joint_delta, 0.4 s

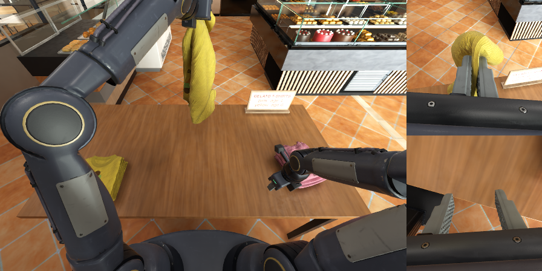R joints -9 7 -23 133 -30 30 -14, 330 -288 983, 15 0 -99, 38 -92 6, 51. L joints -27 33 12 48 -48 45 24, 677 13 1454, 90 -23 -36, -24 -97 0, 6. Torso joints 581. Base. Head 0 49. Camera 51 -1 1592, 66 0 -75, 0 -100 0

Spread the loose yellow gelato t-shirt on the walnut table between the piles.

L500500500500500500500499 B500500500 E501500
